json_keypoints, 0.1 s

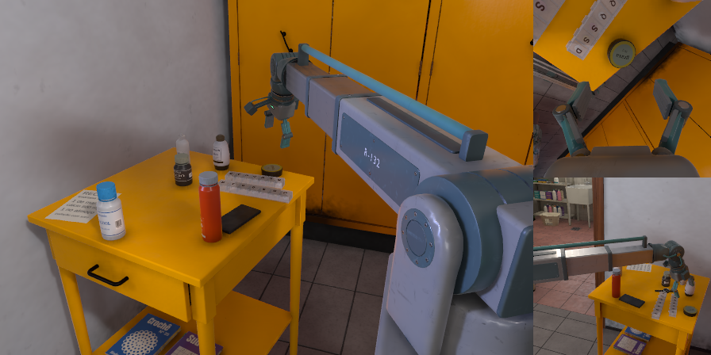R 506 -711 145, 21 -33 -92, 70 -61 38, 83. Base. Camera 147 419 548, 30 -86 -41, -95 -32 0
{"arm": {"points": [480.0, -671.9, 255.5, 469.7, -680.0, 125.6, 541.4, -742.3, 164.4]}, "base": [0.0, 0.0, 0.000]}

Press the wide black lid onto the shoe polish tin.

{"done": true}
